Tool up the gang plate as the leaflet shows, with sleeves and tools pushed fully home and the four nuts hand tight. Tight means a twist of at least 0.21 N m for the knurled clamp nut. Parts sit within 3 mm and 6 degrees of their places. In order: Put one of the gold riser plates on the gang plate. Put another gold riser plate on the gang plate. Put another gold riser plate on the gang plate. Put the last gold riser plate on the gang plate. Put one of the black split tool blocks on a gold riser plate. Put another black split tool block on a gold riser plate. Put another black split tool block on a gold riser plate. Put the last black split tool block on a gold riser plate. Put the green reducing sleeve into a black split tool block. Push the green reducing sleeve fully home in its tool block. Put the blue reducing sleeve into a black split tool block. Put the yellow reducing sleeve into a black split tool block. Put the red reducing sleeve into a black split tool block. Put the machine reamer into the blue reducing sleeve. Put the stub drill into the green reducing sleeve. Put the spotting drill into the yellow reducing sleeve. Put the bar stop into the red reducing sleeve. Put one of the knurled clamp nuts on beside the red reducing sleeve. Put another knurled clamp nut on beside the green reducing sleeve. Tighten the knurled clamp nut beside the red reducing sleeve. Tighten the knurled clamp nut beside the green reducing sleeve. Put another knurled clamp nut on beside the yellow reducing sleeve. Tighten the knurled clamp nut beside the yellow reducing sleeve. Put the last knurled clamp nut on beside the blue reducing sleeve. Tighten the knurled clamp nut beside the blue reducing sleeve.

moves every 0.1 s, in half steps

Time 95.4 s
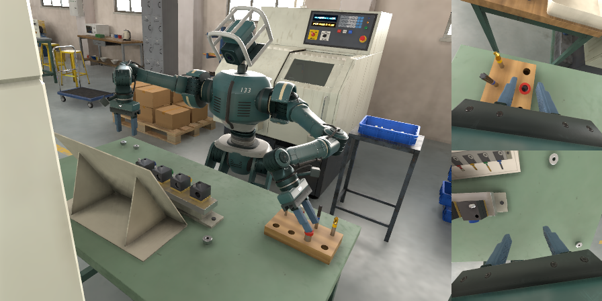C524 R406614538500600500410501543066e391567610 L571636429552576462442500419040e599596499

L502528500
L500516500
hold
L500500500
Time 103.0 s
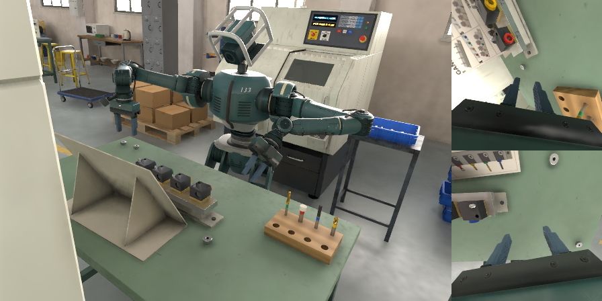C524 R406614538501600500410501543066e391567610 L525621470448564443578563499029e630584520

L625474460563440565500
L626480458565442565500
L629486455567442564500e536502578
L625498454570444560500e524506555
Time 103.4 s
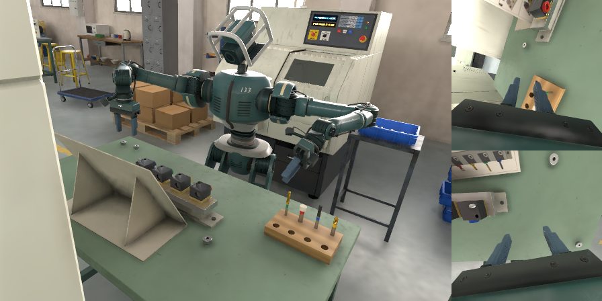C524 R406614538501600500410501543066e391568610 L557615461439561450518573566029e643584542

L623512452572444560500e512506533
L608536453573446556500e504504511
L588566455572448552500e496502487
L558576464559458542500e489502473
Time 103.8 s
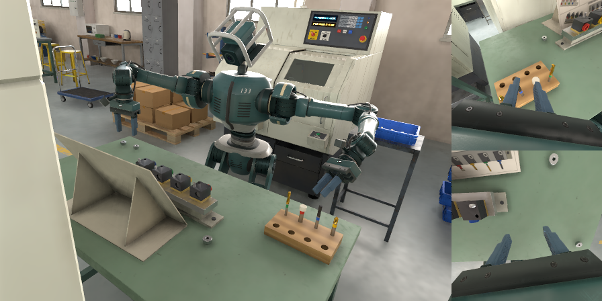C524 R406613538501600500410501543066e391568610 L581623450432559456462523590029e644585545

L524564478536474525500
L506542491518486512500
L501518496
hold
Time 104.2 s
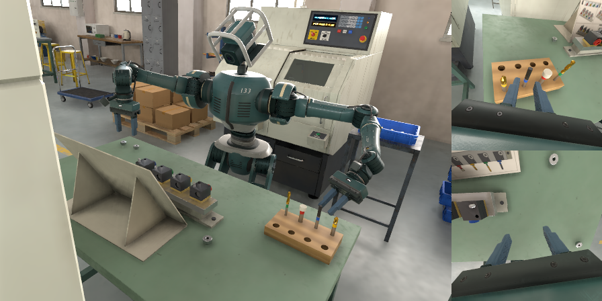C524 R406614538501600500410501543066e391568610 L584633447430557458449500586029e643585541

L498500500
hold
L493504497
L481514490500502502500
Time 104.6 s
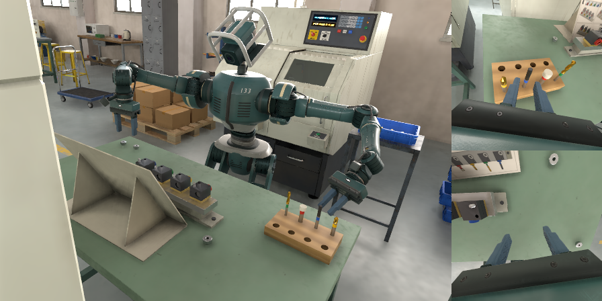C524 R406614538500600500410501543066e391568610 L584633447430558458449501586029e642585540

L474520485
L472520485498500500500
L480514488498500500500
L491506494
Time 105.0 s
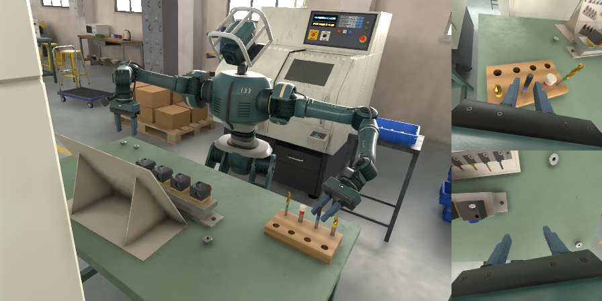C524 R406614538501600500410501543066e391568610 L578637444429557458450501586029e640586535

L498502500
hold
L500500500500500500471
hold
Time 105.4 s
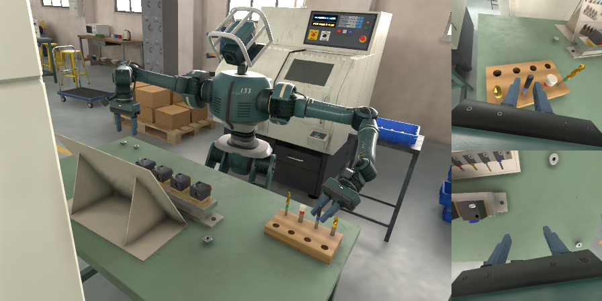C524 R406614538501600500410501543066e391568610 L578637444429557458450501586027e640586535

hold
hold
hold
hold
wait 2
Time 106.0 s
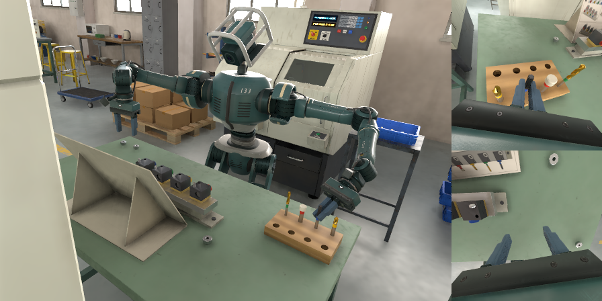C524 R406614538501600500410501543066e391568610 L578637444429557458450501587009e640586535

L500472500
L496442501498502500500
L482414511487510492500
L465402524477520481500
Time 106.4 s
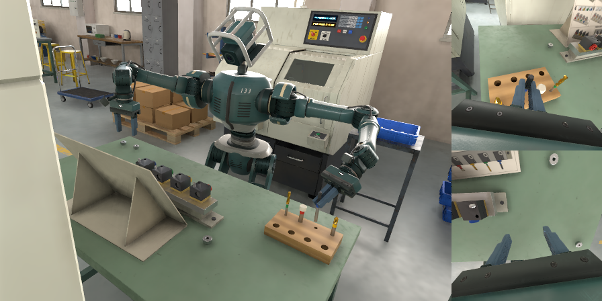C524 R406614538500600500410501543066e391568610 L576626445429557458453506588009e641585537

L441406542467528471500
L418424558460534464500
L402446569458536464500
L395468574458538464500
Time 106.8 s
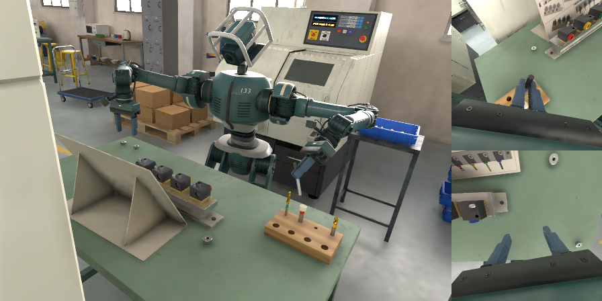C524 R406614538500600500410501543066e391568610 L557608459436563457485545588009e642584539

L392484577460540462500
L390496577460540462500e473492448
Re500498500 L390506577462542462500e460484433
L390510579462542462500e444480418
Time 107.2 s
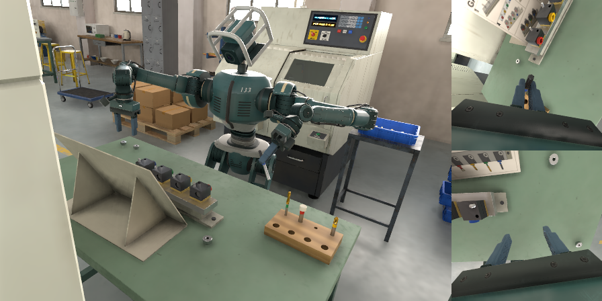C524 R406614538500600500410500543066e391567610 L532608476442568456527567569009e636582527

L392516577463542460500e424476406
L392522575465544461500e399474400
L393526573467544461500e376468401
L392528575467544461500
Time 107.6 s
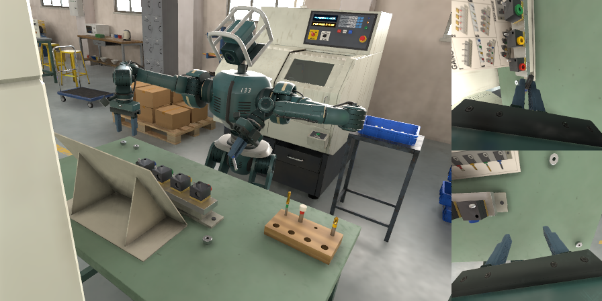C524 R406614538500600500410500543066e391568610 L511612490448572455561569539009e614576506

L393530573469546460500
L393532573471546460500
L393536573471548462500e320468472
L393538572471548462500
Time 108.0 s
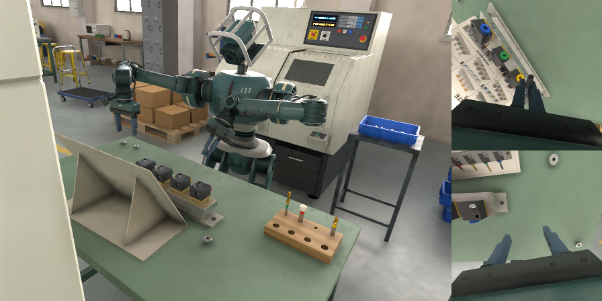C524 R406614538500600500410500543066e391568610 L487619506455577454587550499009e576569494

L393540570473548460500
L392542567475548461500
L392544565475548461500
L395546560478546463500
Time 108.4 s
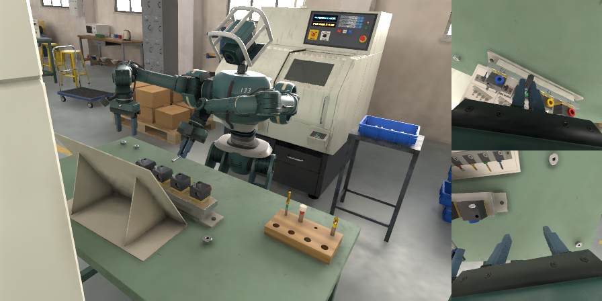C524 R406614538500600500410500543066e391568610 L460630523464580452588513455009e539566501

L412542545485536473500
L434534526491522484500
L465518512
hold
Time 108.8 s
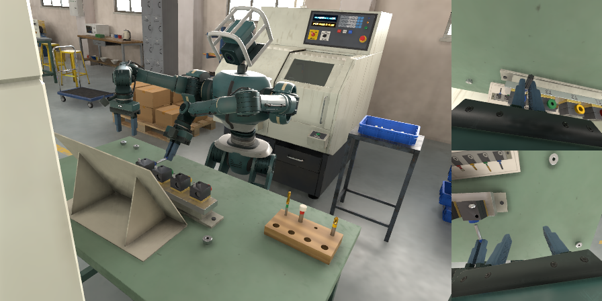C524 R406614538500600500410501543066e391568610 L448636528466581452582500443009e523569510

L500500500502502500500
hold
hold
L497498495
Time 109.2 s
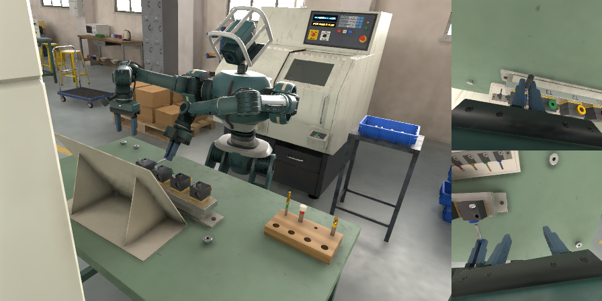C524 R406614538500600500410501543066e391568610 L448636528466581453581501442009e523569510

L495496493
L497496493
L497498493
L495500493498500502500
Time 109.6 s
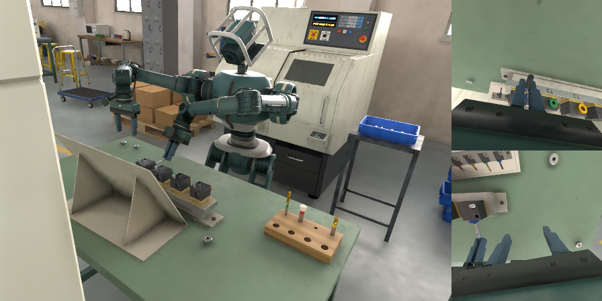C524 R406614538500600500410501543066e391568610 L447636526466581453582501442009e524569510

L495500493
L495500493500500500500
L494498491
hold
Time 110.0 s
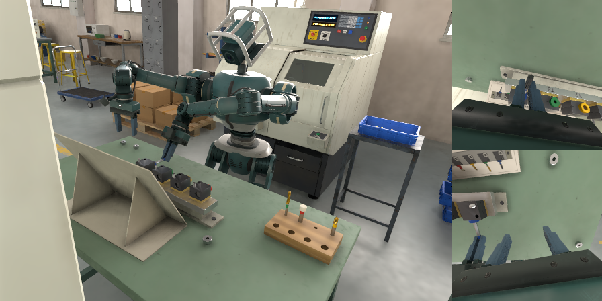C524 R406614538500600500410501543066e391568610 L446636524466581453582501442009e524569510

hold
L500500500
hold
L498500498
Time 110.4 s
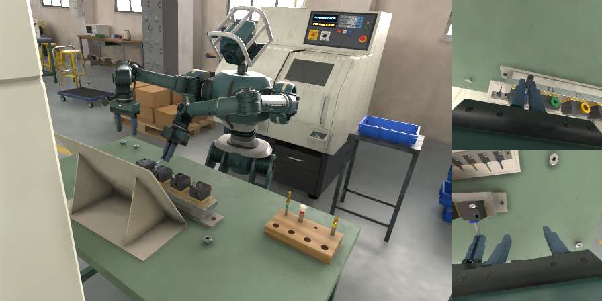C524 R406614538500600500410501543066e391568610 L446636524466581453582501442009e524569510

L490500488
L480500474
L475498469500498500500
L475498469
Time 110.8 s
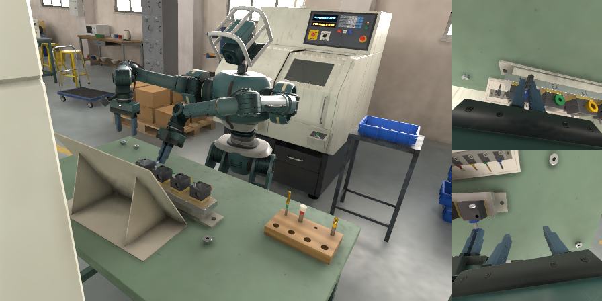C524 R406614538500600500410501543066e391568610 L442636519467581452582500443009e523570510

L482500476
L488500486
hold
L498500498
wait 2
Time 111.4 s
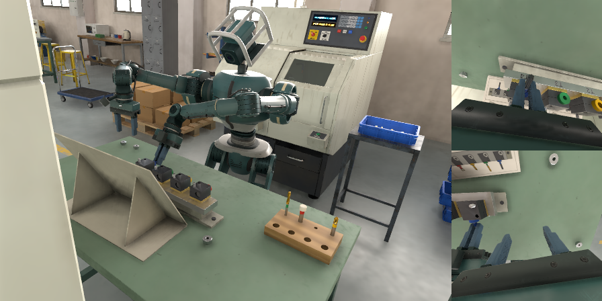C524 R406614538500600500410501543066e391568610 L440636516466581452582501443009e523571510

L498500500500498500520
hold
hold
L500500500
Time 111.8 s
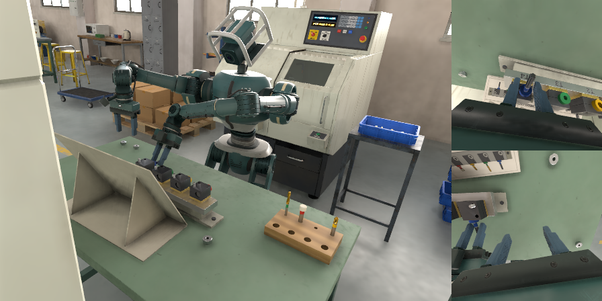C524 R406614538501600500410501543066e391568610 L439636516467581452583501444029e522571510

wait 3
L502498500
L505488505
L510472512
L519460516502500500500
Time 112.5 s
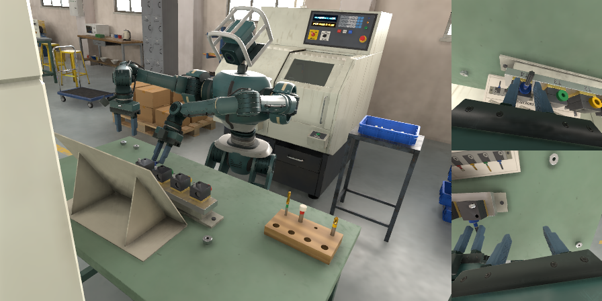C524 R406614538501600500410501543066e391568610 L440634517467581452583501444029e523569510

L531452510504500499500
L557450499513496498500
L592454485523492496500
L615462473529490495500
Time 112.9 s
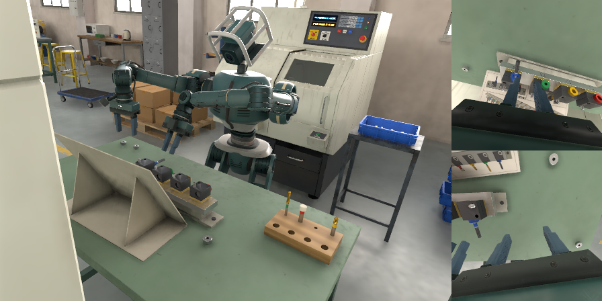C524 R406614538501600500410501543066e391568610 L453622517469586459584505446029e535563504

L623472464533488498500
L624482458535486498500
L623488454535484498500
L619492451535482500500
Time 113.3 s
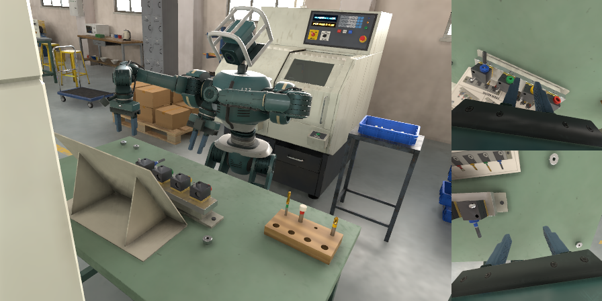C524 R406614538501600500410501543066e391568610 L480617508472594479589517457029e566565495

L618494447535478500500
L617496442535476500500
L615498438535474500500e619526526
L614500436537472499500e604526532
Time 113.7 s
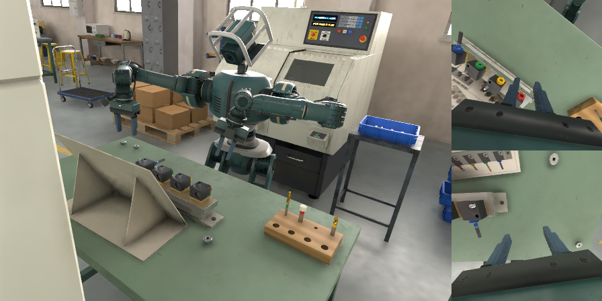C524 R406614538501600500410501543066e391568610 L506616496473596499594526479029e596572497

L610498433537470499500e589524535
L609500431537468499500e571520534
L607502428537466499500e557518531
L603504426537464499500e537516521
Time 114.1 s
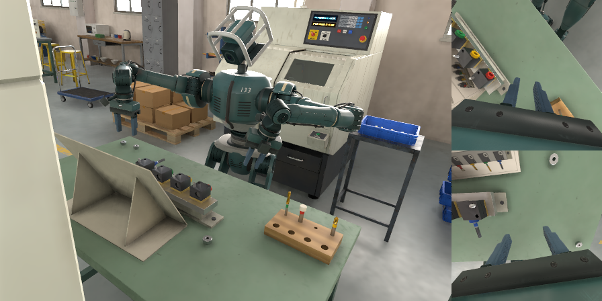C524 R406614538501600500410501543066e391568610 L530616481470593519595528510029e612576505

L602508423539464497500e520516512
L598512421540462495500e502512500
L597518418540460491500e480506486
L583532426540462491500
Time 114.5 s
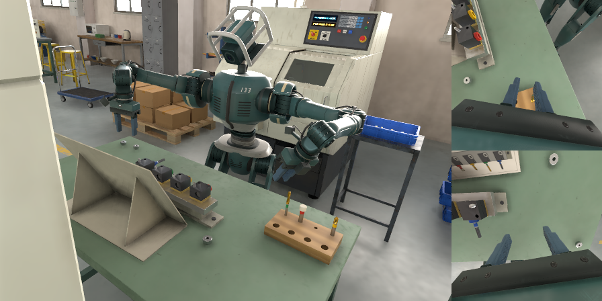C524 R406614538500600500410501543066e391568610 L553618464464585538588517545029e613579505

L559550444536468492500
L534560470528476491500
L507554495516484493500
L492538509507492495500
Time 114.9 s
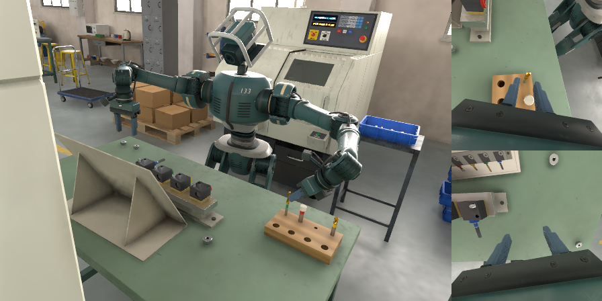C524 R406614538500600500410501543066e391568610 L561629456459577548578502563029e607584501

L495518507
hold
hold
hold
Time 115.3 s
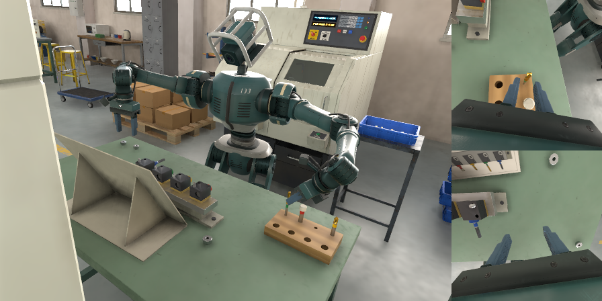C524 R406614538501600500410501543066e391568610 L561631457459577549577501564029e607585501

L493512507
L485526515
L482532519
L485528517500498502500
